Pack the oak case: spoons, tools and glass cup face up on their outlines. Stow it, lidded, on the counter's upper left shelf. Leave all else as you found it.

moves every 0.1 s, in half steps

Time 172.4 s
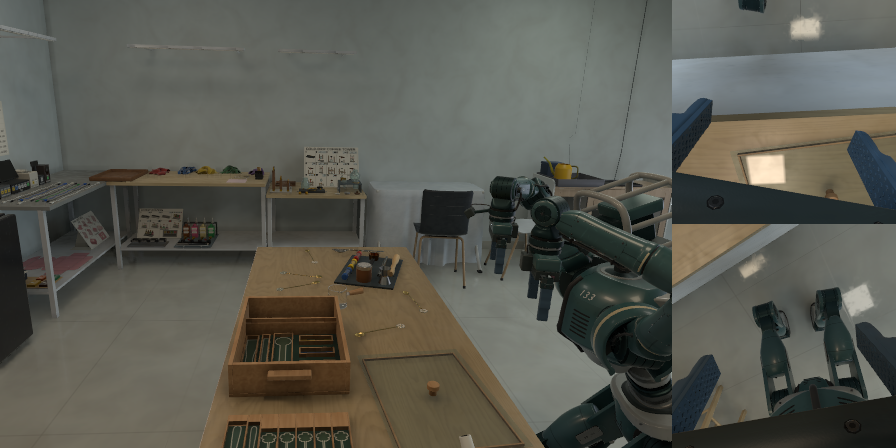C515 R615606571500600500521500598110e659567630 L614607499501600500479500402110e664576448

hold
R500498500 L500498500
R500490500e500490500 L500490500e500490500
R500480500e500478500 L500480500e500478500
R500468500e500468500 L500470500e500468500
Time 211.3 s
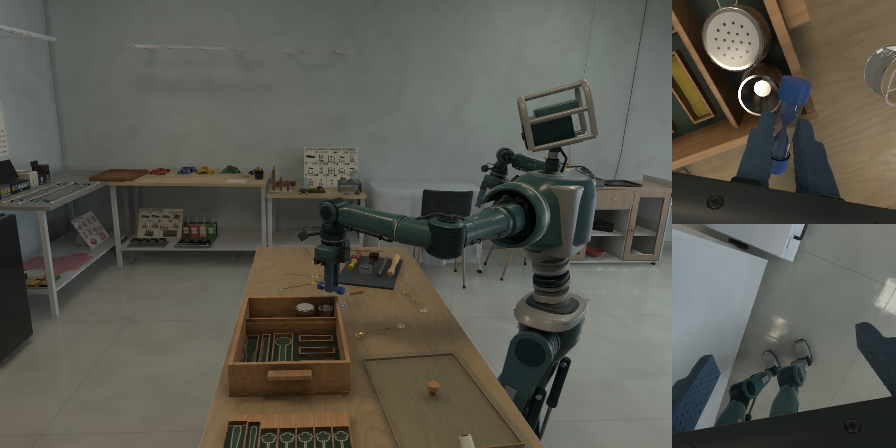C515 R658601737476597506578515561110e741569719 L501622554500600501547499588016e565571514

L484500386498454501500
L483500384500454500500
L484500386500454500500
L485500395499456498500
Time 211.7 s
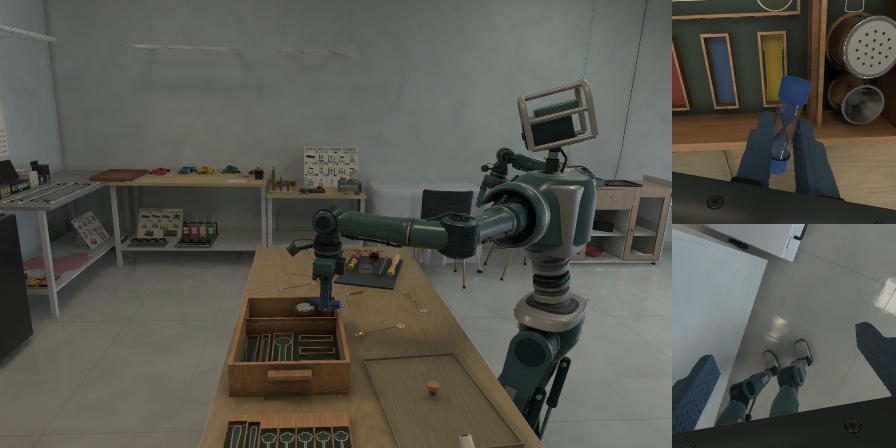C515 R658601737476597506578515561110e741569719 L498622529500600501515500599016e571569510

L486500406499462498500
L488500431500472500500
L494500458498482501500
L498500482
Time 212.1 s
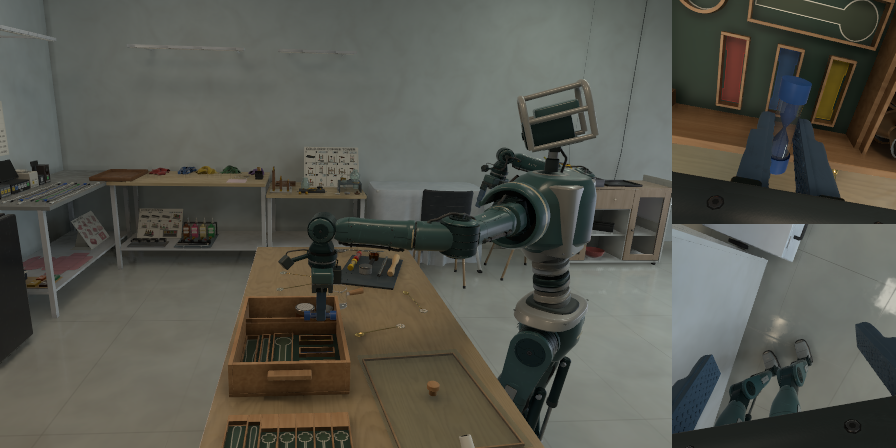C515 R658601737476597506578515561110e741569719 L495622514500600500493500600016e570569510

L500500493
hold
hold
L495510503
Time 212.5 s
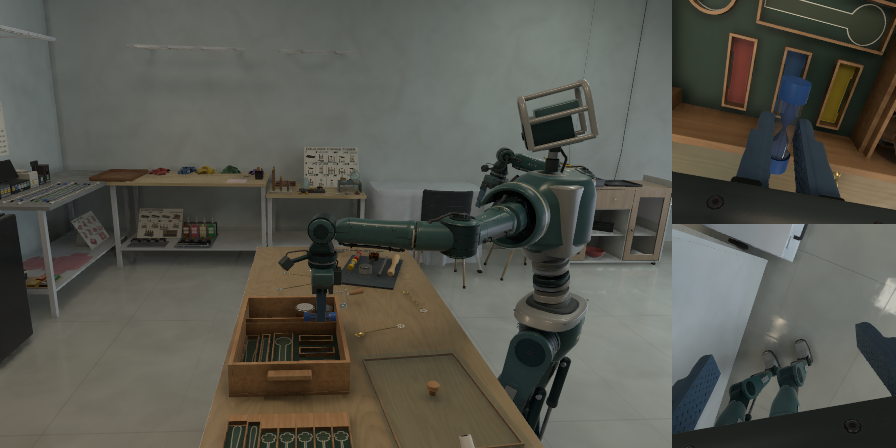C515 R658601737476597506578515561110e741569719 L495622513500600500492500600016e571569510

L492524506
L493544507
L493558504501500502500
L497566502
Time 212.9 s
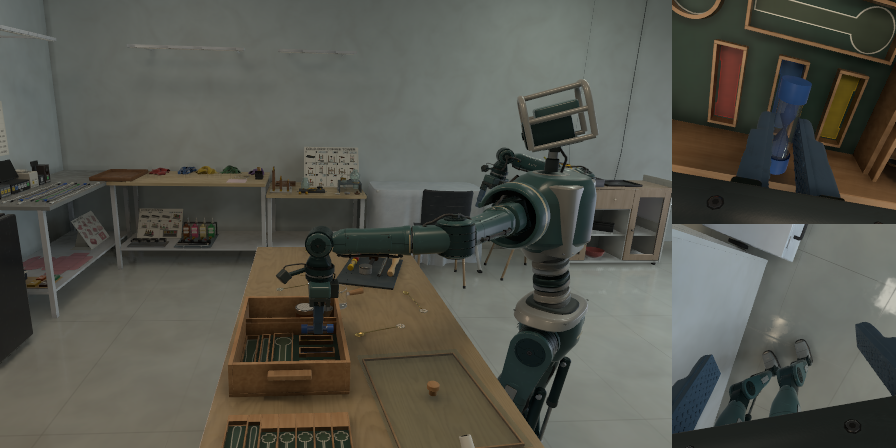C515 R658601737476597506578515561110e741569719 L494632514500600500493500600016e569570511

L498566501
L500552500
L500534500
L500516500
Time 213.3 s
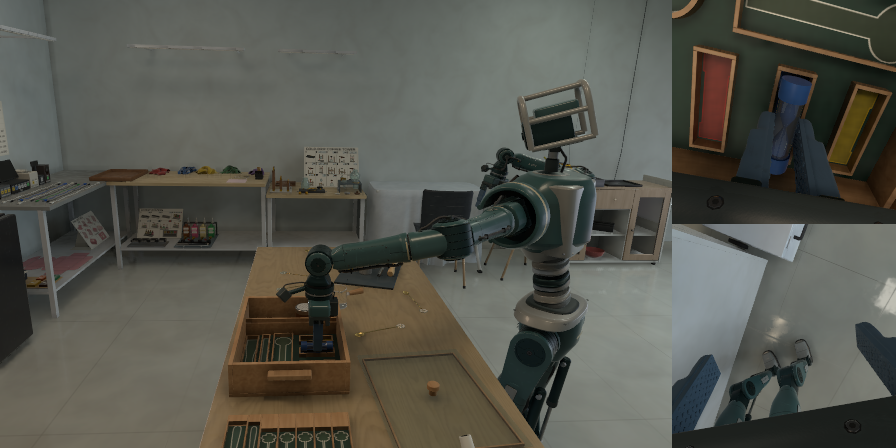C515 R658601737476597506578515561110e741569719 L494642514499600500493500600016e568571512

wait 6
L499498503
hold
L500500500
hold
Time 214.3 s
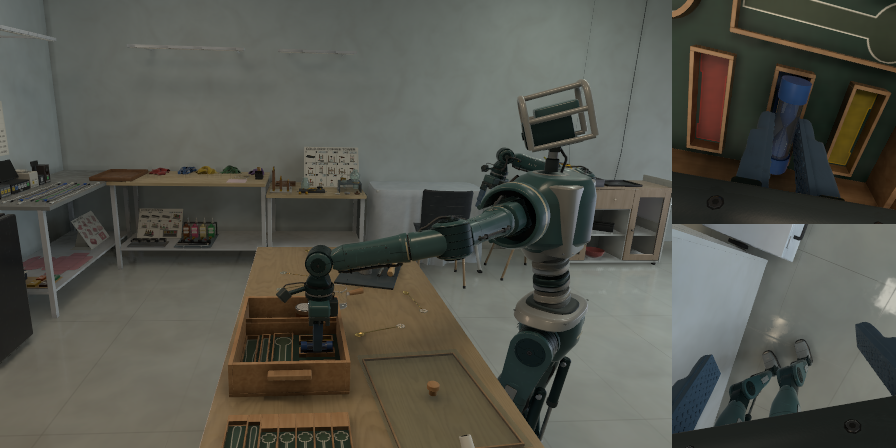C515 R658601737476597506578515561110e741569719 L494642515499600500493500600016e568571512

L500504500
L500508500
L502508499500500500510
L502504499500500500506
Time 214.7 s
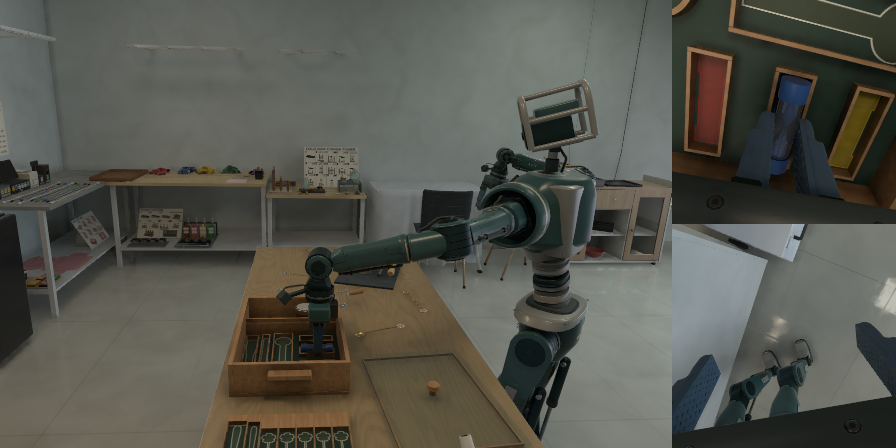C515 R658601737476597506578515561110e741569719 L494643515499600500493499600021e568571512

hold
hold
L500494500
L500482500
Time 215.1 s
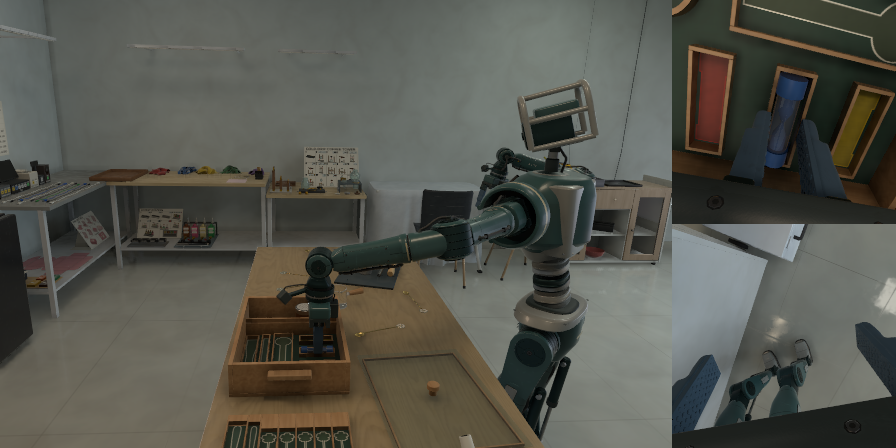C515 R658601737476597506578515561110e741569719 L494642514499600500493500600022e568571512

L499458503
L502434511500502500500
L505420530498510501532
L509422557499518503500
